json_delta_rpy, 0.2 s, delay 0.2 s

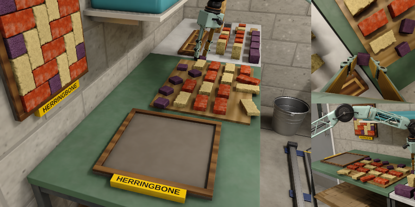R 847 -682 50, 14 9 -99, 64 75 16, 51. Base. Camera 621 846 622, 27 -81 -52, -95 -32 1

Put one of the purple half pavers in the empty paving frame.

{"arm": {"position": {"x": -5.0, "y": 21.2, "z": 26.1}, "rotation": {"roll": -0.7, "pitch": 0.2, "yaw": -1.5}, "grip": 0.23}}
